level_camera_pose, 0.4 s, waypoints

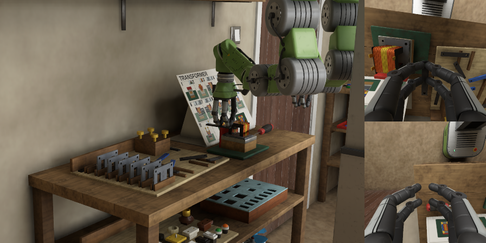R 511 399 2120, 0 100 0, -60 0 -80, 14, tips 18 -15 146, 18 15 146, -18 15 147, -18 -15 147. L 159 413 1797, 1 100 0, -52 0 -85, 0, tips 18 7 145, 18 -9 146, -18 -10 146, -18 9 146. Base. Camera 536, 0 22 97, 100 -2 0
R628600780500600500440500420014t500500500i500500500m500500500r500500500 L540603699501600500448500415000t500500500i500500500m500500500r500500500 B500500500

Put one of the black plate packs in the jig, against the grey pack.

Ri500501500 L560594706502600499445500417000t500481489i500529483m500528483r500471482
